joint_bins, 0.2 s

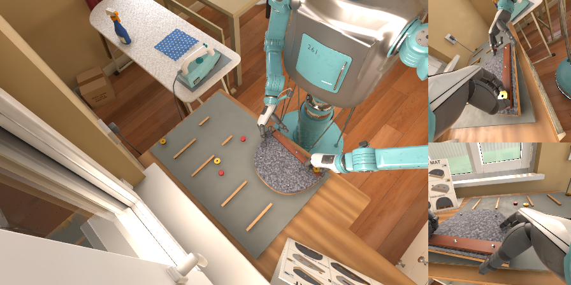R joints -2 13 -38 119 -6 -48 73, 386 14 54, 15 71 -69, 97 -22 -2, 67, tips 15 -12 123, 16 96 126, 6 44 75. L joints 74 68 -99 116 82 -31 -24, 390 223 65, 0 0 -100, -40 92 0, 17, tips 18 -31 124, 24 -64 125, 6 -63 124. Torso joints 301. Base. Camera 849 310 1043, -24 -41 -88, -72 69 -12

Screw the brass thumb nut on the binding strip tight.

128 128 128 128 128 128 128 174 128 128 128 128 128 128 128 128 128 128 128 128 128 128 128 128 6 127 128 128 128 128 128 128 128 128 128 128 128 128
